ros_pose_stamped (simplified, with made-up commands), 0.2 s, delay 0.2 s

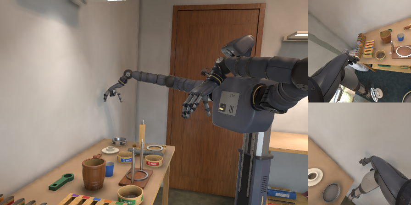R 515 -725 330, 0 1 -100, 90 -44 0, 96, tips 15 -12 123, 24 105 124, 6 106 125, -10 40 66, -21 39 60. L 401 143 382, 0 0 -100, -100 0 0, 96, tips 15 12 123, 21 -106 124, 4 -106 125, -13 -107 122, -28 -104 102. Base. Camera 914 846 528, -42 -90 -12, -91 42 4
right_pose: {position: {x: 0.5148, y: -0.7252, z: 0.3304}, orientation: {x: -0.849, y: -0.529, z: -0.003, w: 0.001}}
right_gripper: {position: 0.0960}
right_thumb: {thumb_x: 0.0151, thumb_y: -0.0121, thumb_z: 0.1231}
right_index: {index_x: 0.0239, index_y: 0.1051, index_z: 0.1244}
right_middle: {middle_x: 0.0059, middle_y: 0.1062, middle_z: 0.1253}
right_ring: {ring_x: -0.0099, ring_y: 0.0400, ring_z: 0.0662}
right_little: {little_x: -0.0212, little_y: 0.0387, little_z: 0.0601}
left_pose: {position: {x: 0.4006, y: 0.1434, z: 0.3824}, orientation: {x: -0.708, y: 0.707, z: 0.000, w: 0.000}}
left_gripper: {position: 0.0960}
left_thumb: {thumb_x: 0.0151, thumb_y: 0.0120, thumb_z: 0.1231}
left_index: {index_x: 0.0211, index_y: -0.1057, index_z: 0.1242}
left_middle: {middle_x: 0.0040, middle_y: -0.1062, middle_z: 0.1253}
left_ring: {ring_x: -0.0125, ring_y: -0.1069, ring_z: 0.1216}
left_little: {little_x: -0.0281, little_y: -0.1044, little_z: 0.1022}
base: {forward: 0.0000, left: 0.0000, turn_left: 0.000}

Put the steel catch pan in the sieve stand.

right_pose: {position: {x: 0.5147, y: -0.7248, z: 0.2712}, orientation: {x: -0.849, y: -0.529, z: -0.002, w: 0.002}}
right_gripper: {position: 0.0640}
right_thumb: {thumb_x: 0.0151, thumb_y: 0.0092, thumb_z: 0.1243}
right_index: {index_x: 0.0238, index_y: 0.0818, index_z: 0.1255}
right_middle: {middle_x: 0.0058, middle_y: 0.0856, middle_z: 0.1253}
right_ring: {ring_x: -0.0099, ring_y: 0.0401, ring_z: 0.0659}
right_little: {little_x: -0.0206, little_y: 0.0385, little_z: 0.0607}
left_pose: {position: {x: 0.4008, y: 0.1434, z: 0.3824}, orientation: {x: -0.708, y: 0.707, z: -0.001, w: 0.000}}
base: {forward: 0.0001, left: 0.0000, turn_left: 0.000}
